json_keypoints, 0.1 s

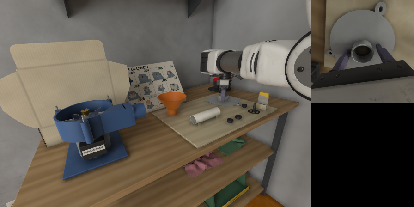R 756 -434 33, -1 0 -100, -58 82 1, 80. Base. Camera 186 326 362, 84 -40 -36, -46 -88 -9
{"arm": {"points": [757.0, -434.0, 152.9, 784.7, -474.7, 32.5, 726.9, -392.6, 33.3]}, "base": [0.0, 0.0, 0.000]}

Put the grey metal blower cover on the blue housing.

{"arm": {"points": [756.8, -434.0, 153.0, 773.5, -458.8, 32.7, 738.0, -408.5, 33.2]}, "base": [-0.1, -0.1, 0.000]}
